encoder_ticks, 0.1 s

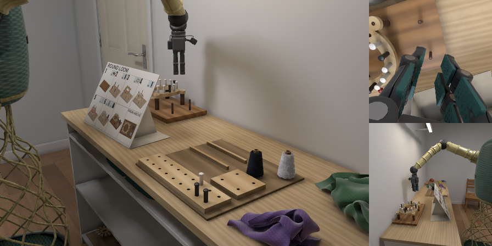R joints 120 4 36 85 -44 -50 69, 815 35 233, 1 1 -100, -35 -94 -1, 26. Torso joints 769. Base. Camera 237 -1443 521, 36 88 -33, 92 -38 -1
3410,2097,2458,3015,1542,1477,2835,26,769,0,0,2048

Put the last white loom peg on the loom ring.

3431,2144,2428,3070,1534,1504,2843,26,768,0,0,2048
